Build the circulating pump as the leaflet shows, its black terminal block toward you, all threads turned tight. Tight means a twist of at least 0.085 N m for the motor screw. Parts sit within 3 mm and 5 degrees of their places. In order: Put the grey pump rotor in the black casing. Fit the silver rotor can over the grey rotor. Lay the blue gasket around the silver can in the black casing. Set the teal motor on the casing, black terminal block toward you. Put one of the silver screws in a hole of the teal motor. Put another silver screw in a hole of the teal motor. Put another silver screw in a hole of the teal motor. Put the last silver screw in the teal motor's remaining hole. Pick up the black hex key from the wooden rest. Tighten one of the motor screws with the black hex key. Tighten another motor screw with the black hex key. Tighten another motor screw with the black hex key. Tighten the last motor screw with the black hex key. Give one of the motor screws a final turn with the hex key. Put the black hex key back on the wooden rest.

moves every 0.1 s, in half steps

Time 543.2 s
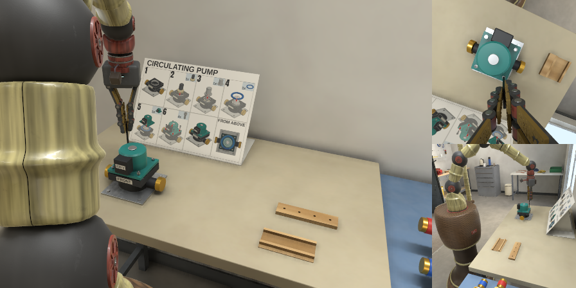C529 R441612471500600500400500491004e452489379

R509496493498628500500
R507496493498628500500
R507496491498628500500
R505496489498626500500
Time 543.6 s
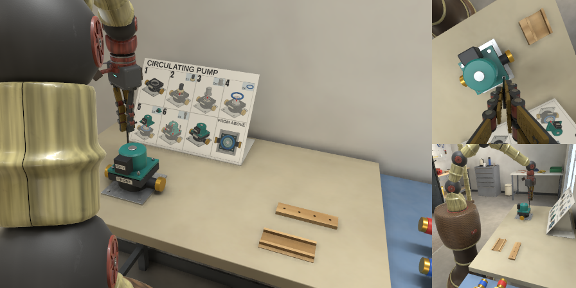C529 R443612470500600500439500579004e453489379

R503496490498626500500
R500496488498626500500
R500496488498628500500
R498496488500628500500
